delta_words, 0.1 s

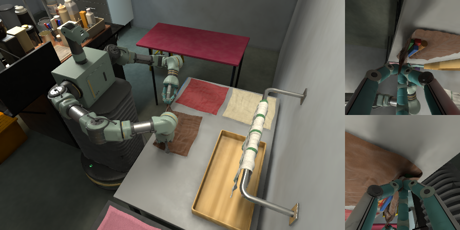R -89 931 699, -15 93 34, -91 -27 32, 0, tips 0 -8 148, 5 5 149, -5 5 148. L -64 899 950, -19 58 -80, 87 47 13, 0, tips 0 4 148, 10 -7 148, -7 -4 149. Base. Camera 1769, -3 73 68, 100 4 0

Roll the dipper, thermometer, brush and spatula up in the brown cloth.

R right 0 open 11t500518490i480486485m518488487 L right 19 up 2 near 6 tipaway 5 ccw 5 tipleft 9 open 10t500484491i480512487m520512486 B500500500
